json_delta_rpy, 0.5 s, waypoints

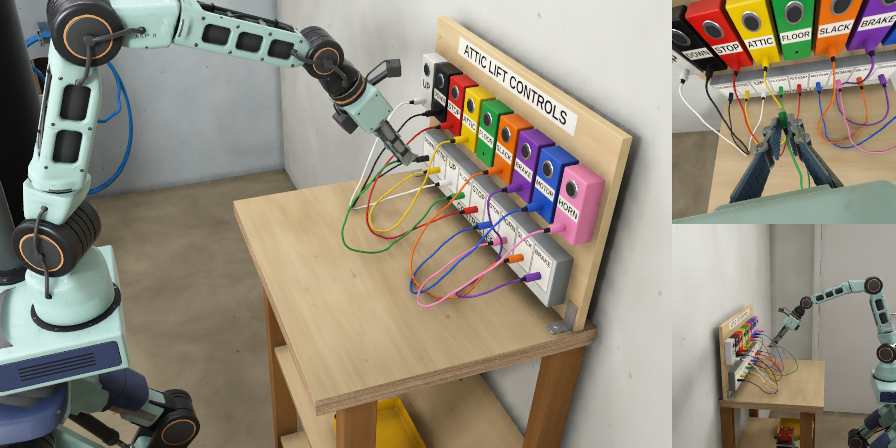R 644 25 215, 60 11 -79, 18 -98 0, 13. Base. Camera 159 -1032 823, 27 79 -55, 95 -32 0

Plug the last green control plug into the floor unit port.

{"arm": {"position": {"x": 85.4, "y": -27.3, "z": -13.1}, "rotation": {"roll": -0.1, "pitch": -0.6, "yaw": -9.5}, "grip": 0.00}, "base": {"forward": -0.1, "left": 0.0, "turn_left": 0.0}}
